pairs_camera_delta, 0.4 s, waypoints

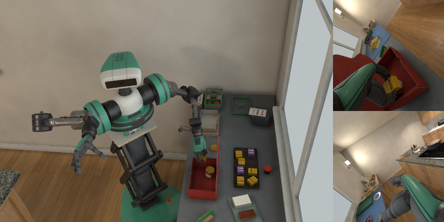R -305 215 1324, 59 69 -42, -80 41 -44, 96, tips 15 -12 123, 21 106 124, 4 106 125, -13 107 122, -28 104 102. L 211 278 1956, 37 74 56, 17 -64 75, 35, tips 15 -22 124, 23 -72 125, 6 -72 125, -10 -43 56, -22 -42 51. Base. Camera 1607, -10 -76 -64

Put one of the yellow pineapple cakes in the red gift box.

R: position x=+0 y=+0 z=+0 rotation rx=+0.0 ry=+0.0 rz=-0.1 | L: position x=-15 y=+44 z=-8 rotation rx=+0.3 ry=+0.6 rz=+0.1 grip=-15 thumb thumb_x=+1 thumb_y=-11 thumb_z=-2 index index_x=-1 index_y=+6 index_z=-1 middle middle_x=+0 middle_y=+5 middle_z=-1 ring ring_x=+0 ring_y=+0 ring_z=+0 little little_x=+0 little_y=+0 little_z=+0 | base forward=+0 left=+0 turn_left=+0.0
